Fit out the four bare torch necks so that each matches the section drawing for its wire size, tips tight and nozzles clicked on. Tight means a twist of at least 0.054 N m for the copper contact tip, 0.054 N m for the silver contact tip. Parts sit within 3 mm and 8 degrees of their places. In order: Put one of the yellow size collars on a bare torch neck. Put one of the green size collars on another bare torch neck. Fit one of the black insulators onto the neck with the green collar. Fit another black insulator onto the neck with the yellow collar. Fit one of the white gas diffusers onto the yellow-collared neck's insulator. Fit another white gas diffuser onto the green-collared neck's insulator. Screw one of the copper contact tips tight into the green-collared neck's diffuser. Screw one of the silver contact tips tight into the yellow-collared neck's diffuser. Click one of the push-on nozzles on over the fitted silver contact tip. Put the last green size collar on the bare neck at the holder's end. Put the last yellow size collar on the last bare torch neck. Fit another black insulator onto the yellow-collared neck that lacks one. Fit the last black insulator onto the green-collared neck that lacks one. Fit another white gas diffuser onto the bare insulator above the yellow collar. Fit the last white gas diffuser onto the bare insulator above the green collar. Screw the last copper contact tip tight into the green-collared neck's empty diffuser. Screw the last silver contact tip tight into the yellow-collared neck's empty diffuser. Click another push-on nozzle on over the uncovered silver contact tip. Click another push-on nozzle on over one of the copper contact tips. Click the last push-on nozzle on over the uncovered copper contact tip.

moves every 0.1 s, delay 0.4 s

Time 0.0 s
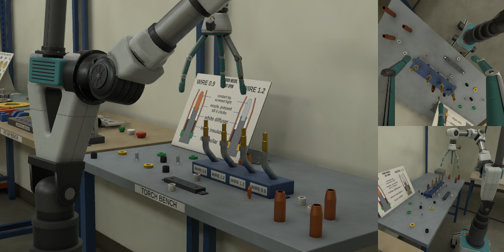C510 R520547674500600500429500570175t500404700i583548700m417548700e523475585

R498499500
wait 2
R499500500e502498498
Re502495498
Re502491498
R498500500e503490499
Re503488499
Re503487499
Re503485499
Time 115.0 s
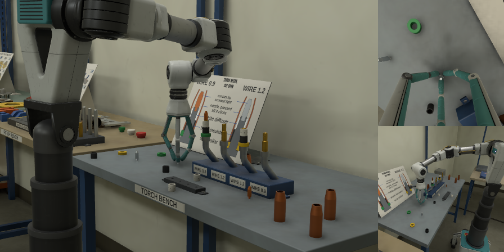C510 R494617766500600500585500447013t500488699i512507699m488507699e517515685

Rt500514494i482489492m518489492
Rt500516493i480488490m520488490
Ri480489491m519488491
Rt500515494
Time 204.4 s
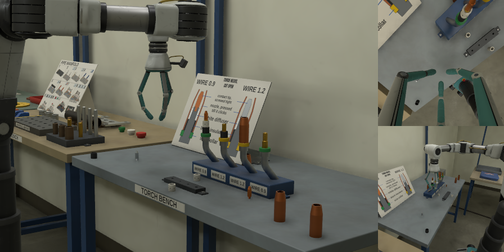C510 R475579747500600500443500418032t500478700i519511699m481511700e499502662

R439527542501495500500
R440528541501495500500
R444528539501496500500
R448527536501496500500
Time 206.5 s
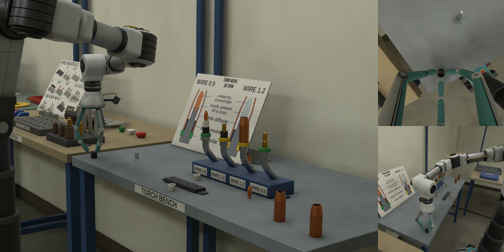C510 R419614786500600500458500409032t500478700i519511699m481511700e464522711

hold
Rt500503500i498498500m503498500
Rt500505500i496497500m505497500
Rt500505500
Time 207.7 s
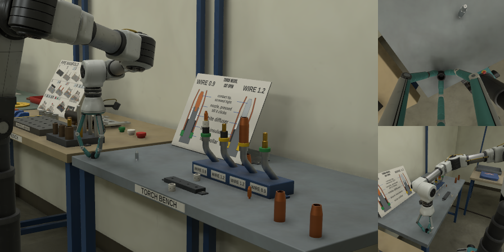C510 R419618786500600500458500409020t500484700i514508700m486508700e463525711

hold
R500492499t500511497
R502484497
R512478488
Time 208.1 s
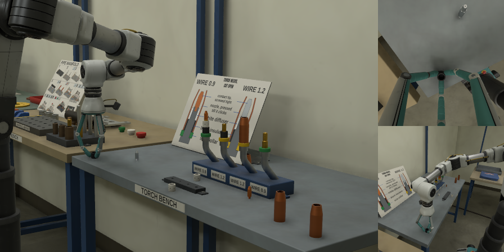C510 R419618786500600500458500409017t500486699i514507699m488508699e463525711

R524478478
R538476467
R547474460
R551473455499500500500m513490494
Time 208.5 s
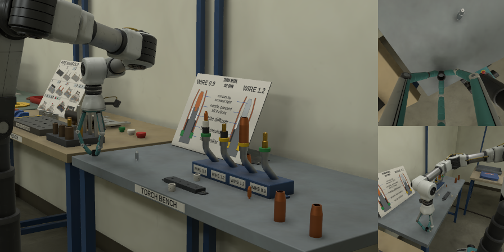C510 R420615786500600501458501409017t500486699i514507699m488508699e464523710

R553473453t500512496i483492493m515489493
R553474453i482492493m516488493
R554474453t500513496
R553475453m517489493
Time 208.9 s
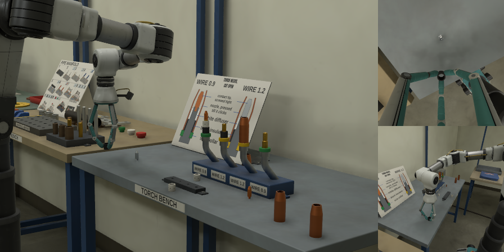C510 R434607774500600501458501409017t500486699i514507699m488508699e477518700

R553475454
R553474454e520482442
R553474454e517482439
R554474454e513482439
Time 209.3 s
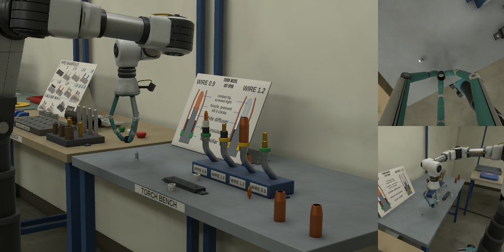C510 R454598757500600501458501409017t500486699i513508699m487507699e491512680

R553475453
R554474453i484490493m517490493
R553474453
R553474454
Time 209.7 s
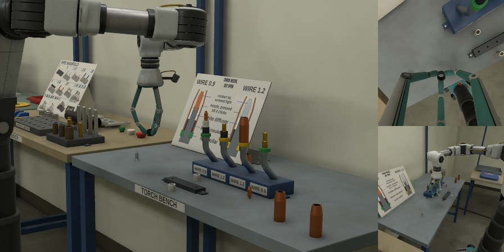C510 R474589740500600501458501409017t500486699i513508699m487507699e499506658

R553474454
R553474454
R554474454
R553474453e492492461
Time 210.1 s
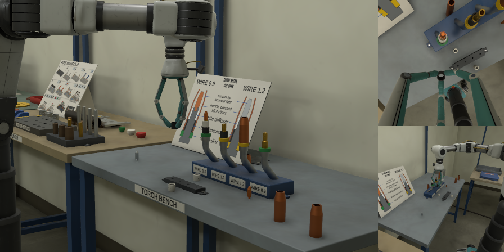C510 R494580724500600501458501409017t500486699i513507699m487508699e501501637

R553474453e492491466
R553474453e492492470
R554477453e492494476
R554480453i482492493
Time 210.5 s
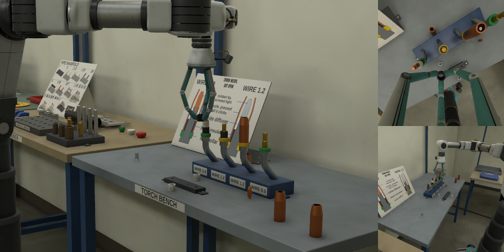C510 R514571707500600501458500409017t500486699i513507699m488508699e500498621

R553485454
R548493458
R542503463
R531515472
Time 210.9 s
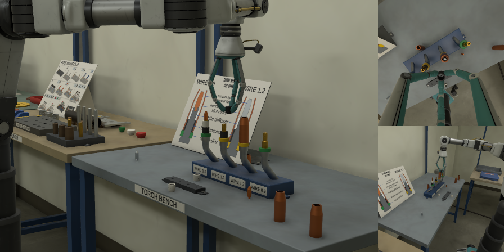C510 R533563690500600501458500409017t500486699i513507699m488508699e497495610

R520522482
R510522491
R503517496
R499509499
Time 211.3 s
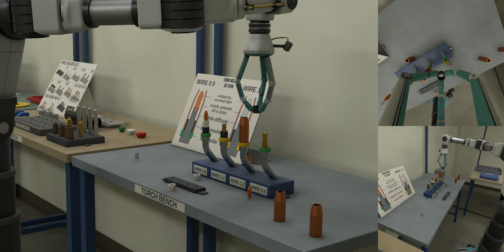C510 R551562675499600500458500409017t500486699i513508699m487508699e496495605

hold
hold
hold
hold
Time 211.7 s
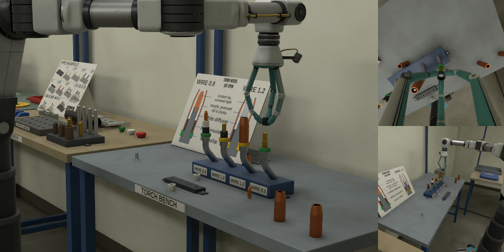C510 R555569672500600500458500409017t500486699i513508699m487508699e495497605

Rt500512496i483490493m517489493
hold
hold
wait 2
R498498501
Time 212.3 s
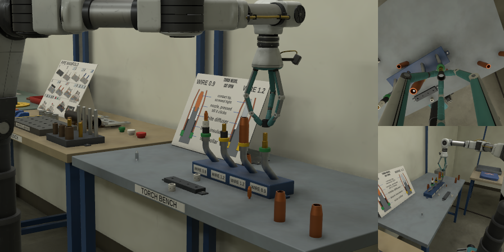C510 R555570672500600500458500409017t500486699i513508699m487508699e495497605

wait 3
R498504500
R498510501
R498515501
R498517500
R498519500
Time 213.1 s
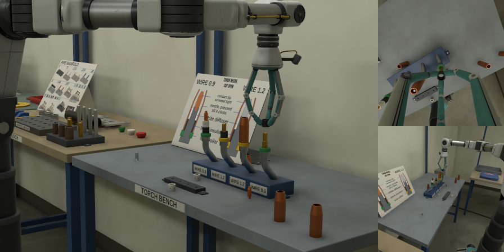C510 R555570672500600500458500409017t500486699i513507699m487507699e495497605

R498519500
R498519500
R498518500
R498513500
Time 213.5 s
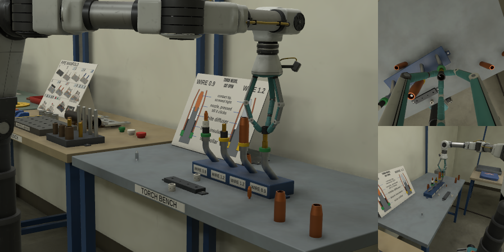C510 R555576672500600500458500409017t500486699i513507699m487507699e495499605

R498509500t500509497i487493495m513492495
Rt500503499i495498499m504497499
Rt500499500i501500500m499500500
Rt500499500i501501500m499501500
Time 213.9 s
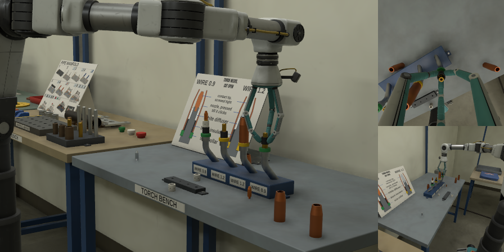C510 R555583672500600500458500409017t500486699i513507699m487507699e495501605

Rt500498500i501501500m499501500
Rt500498500i502501500m498501500
Rt500496500i503502500m497502500
Rm497502500
Rt500497500
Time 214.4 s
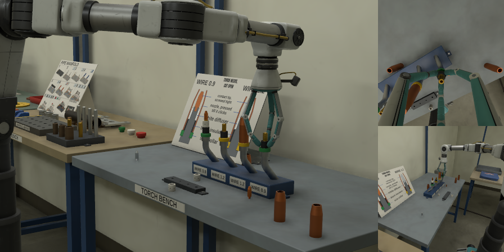C510 R555585672500600500458500409022t500483699i515509699m485509700e495502605

Rm499500500
Rm499500500
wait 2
R498490501
R498479501
R495462503500498500500e500487499
R491452506500496500500
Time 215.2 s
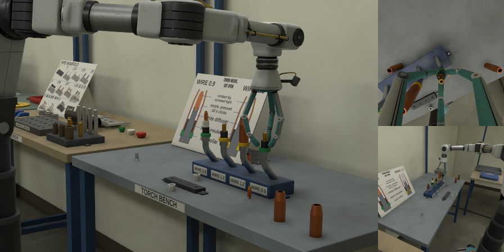C510 R555585672500600500458500409030t500479699i518511699m482511700e495502605

R480451514500494500500
R469459523500492500500
R457474534499490500500
R447487543499488500500
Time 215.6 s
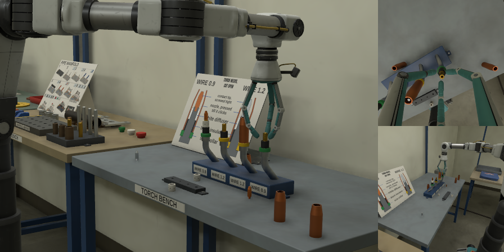C510 R554577673500600500459500409030t500479699i518511699m482511700e495500605

R441497548500487500500
R440502549500486501500
R443505545500487501500
R448509541500487501500e507500523
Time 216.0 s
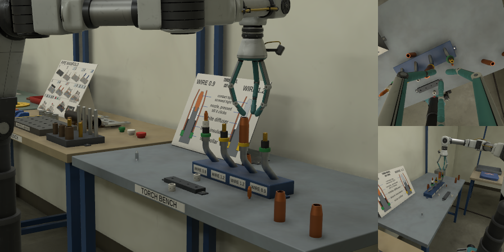C510 R543564682501600500469500405030t500479699i518511699m482511700e495495605

R456523535500488501500
R463538529501488501500
R473556521500488500500
R481566514500488500500
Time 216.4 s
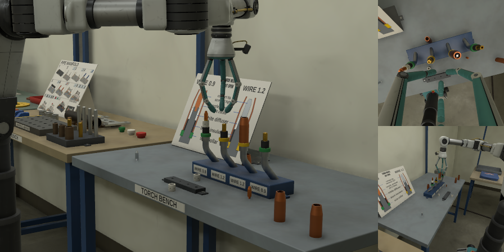C510 R523565699501600500485500401030t500479699i518511699m482511700e498496612

R488569508501490500500
R492565505501492500500
R495556502
R497545501
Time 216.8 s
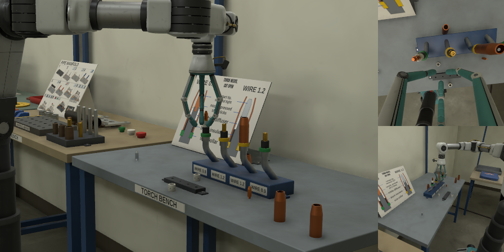C510 R511580709501600499500499400030t500479699i518511699m481511700e500499620

R498532500
R499521499e499507501
R499511499e500501501
hold
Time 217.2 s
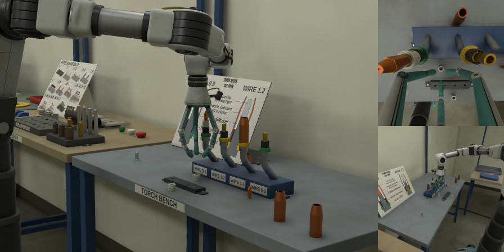C510 R509603710500600499509499400030t500479699i518511699m481511700e500508625

hold
hold
hold
R498505500
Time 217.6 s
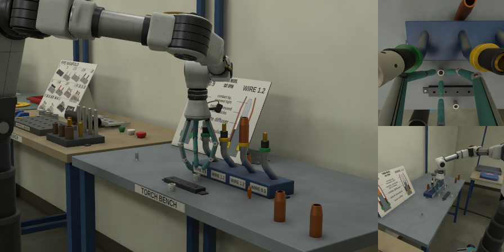C510 R509611710500600500509500400030t500479699i518511699m481511700e500511626

R498511500
R498516500
R499516500
R499513500
R498509500
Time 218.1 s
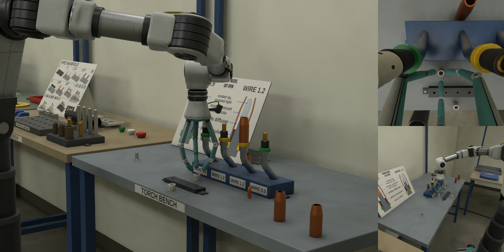C510 R509612710500600500509500400030t500479699i518511699m481511700e500511626

hold
hold
R499499500
Rt500504500i496498500m505497500
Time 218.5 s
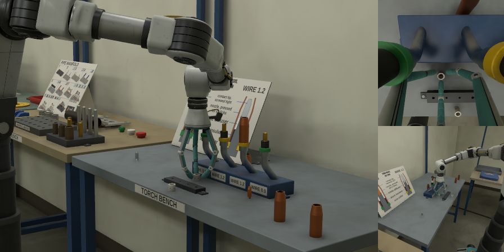C510 R509618710500600500509500400030t500479699i518511699m481511700e500513627

hold
Rt500504500i496498500m505497500
Rt500504500i496497500m505497500
Rt500504500i496497500m505497500
Rt500504500i496497500m501499500
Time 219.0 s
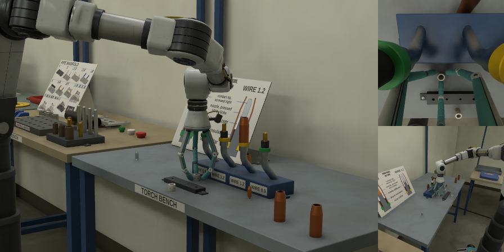C510 R509619710500600500509500400025t500481699i516510699m484509700e499514628

Rt500504499i494497498m506496497
Rt500509497i488493495m513492494
Rt500513495i483490492m519489492
hold
hold
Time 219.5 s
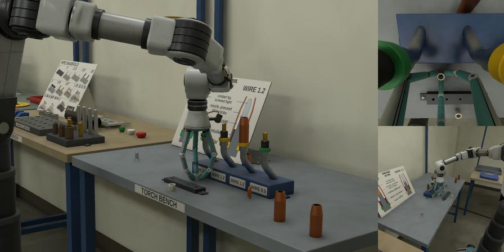C510 R509618710500600500509500400017t500485700i513508700m488507700e499514627

hold
R499490500
R499478500
R499460500
